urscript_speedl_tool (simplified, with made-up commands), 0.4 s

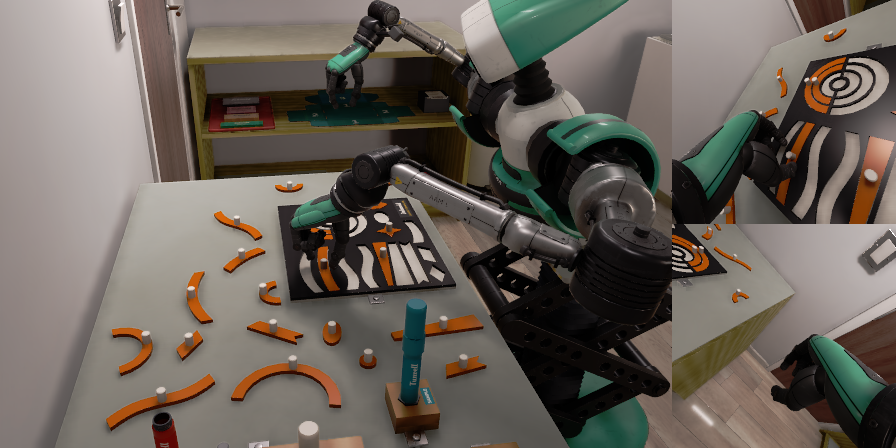R 21 435 1393, 0 100 0, -92 0 -39, 15, tips 15 25 124, 15 68 125, 6 44 74, -9 40 65, -21 39 59. L -22 518 829, -1 100 3, 85 2 -53, 16, tips 15 -25 125, 15 -69 125, 7 -44 69, -10 -41 64, -22 -40 57. Base. Camera 550, 0 48 88, 100 0 0

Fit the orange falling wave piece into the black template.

right: speedl(in_tool([0.000, 0.000, 0.000, 0.00, 0.00, 0.00]), a=5)
right: rq_move(213)
right: set_thumb([0.000, 0.000, 0.000])
right: set_index([0.000, 0.000, 0.000])
right: set_middle([0.000, 0.000, 0.000])
right: set_ring([0.000, 0.000, 0.000])
right: set_little([0.000, 0.000, 0.000])
left: speedl(in_tool([-0.149, -0.005, -0.061, 0.01, -0.01, -0.32]), a=5)
left: rq_move(214)
left: set_thumb([0.000, 0.000, 0.000])
left: set_index([0.000, 0.000, 0.000])
left: set_middle([0.000, 0.000, 0.004])
left: set_ring([0.000, 0.000, 0.004])
left: set_little([0.001, 0.002, 0.004])
set_base([0.000, 0.000, 0.000])
